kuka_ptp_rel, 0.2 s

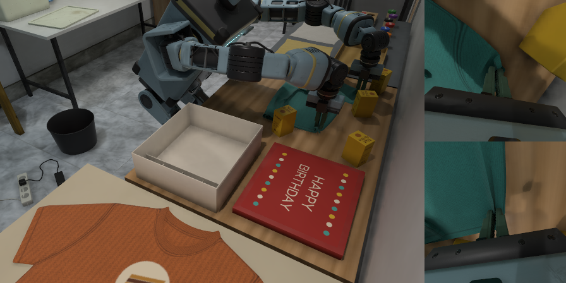R joints 142 23 -114 83 -74 74 -34, 596 -130 15, 2 0 -100, 100 -1 2, 5. L joints 132 18 -103 56 101 -83 -54, 679 166 19, 2 -1 -100, 100 -1 2, 5. Torso joints 264. Base. Camera 714 -1099 683, -38 67 -64, 87 49 0

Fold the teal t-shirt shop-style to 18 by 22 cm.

R: PTP_REL {A1 1.49, A2 1.20, A3 -0.26, A4 3.53, A5 -2.15, A6 -1.58, A7 2.53}
R: GRIP(6.6)
L: PTP_REL {A1 2.26, A2 2.73, A3 0.50, A4 6.36, A5 -1.37, A6 0.47, A7 3.80}
L: GRIP(0.0)
